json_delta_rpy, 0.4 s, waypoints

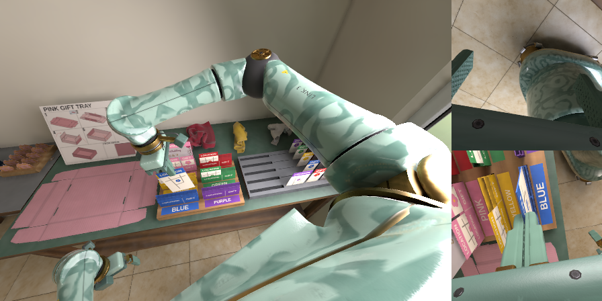R 430 -39 1040, -5 -14 -99, -93 37 0, 0. L 346 264 736, 0 0 -100, 0 -100 0, 110. Base. Head -32 48. Camera 113 -42 1434, 57 -35 -74, -53 -85 0

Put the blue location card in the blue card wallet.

{"right": {"position": {"x": 19.1, "y": 62.5, "z": -7.3}}, "left": {"position": {"x": -0.1, "y": -0.2, "z": 0.1}}, "base": {"forward": -0.1, "left": -0.1, "turn_left": 0.0}}
